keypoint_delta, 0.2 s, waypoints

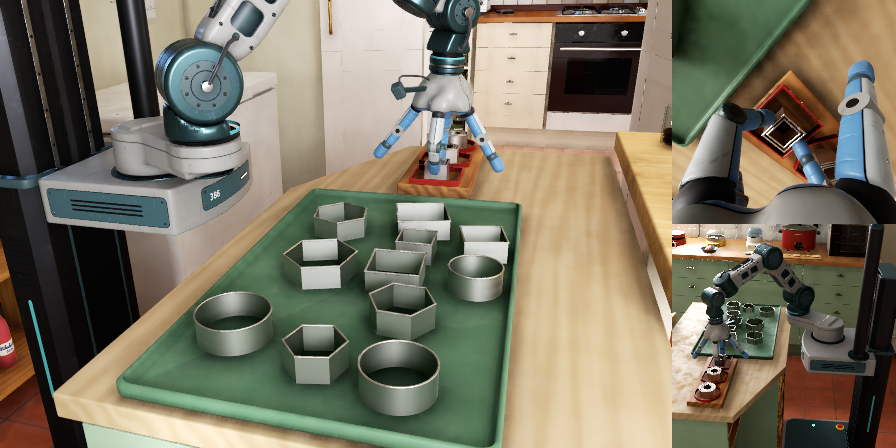R 176 326 1091, -6 100 2, 30 0 95, 41, tips 0 -29 157, 109 0 151, 0 30 158, -108 0 151. Base. Camera 383, -1 38 93, 100 3 0

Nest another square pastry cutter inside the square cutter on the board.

R500500500494501483505501517t500490500i505500496m500510500r494500496 B500500500
